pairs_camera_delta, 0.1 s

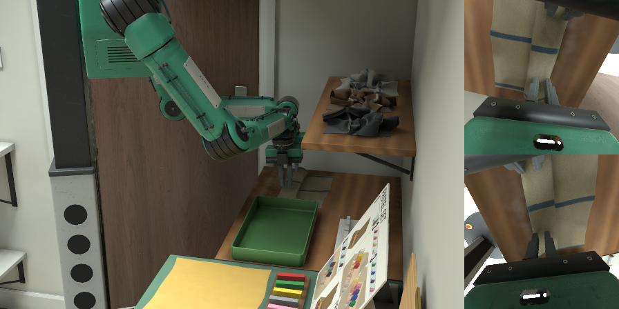R 173 88 1982, 10 94 33, 97 -1 -26, 13. L 205 46 2091, 11 94 33, -97 3 25, 13. Base. Camera 1629, -1 -94 -35

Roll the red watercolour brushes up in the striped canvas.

R: position x=+0 y=+6 z=+2 rotation rx=+0.7 ry=-0.5 rz=+1.3 | L: position x=-1 y=+7 z=+2 rotation rx=+0.3 ry=-0.6 rz=+1.5
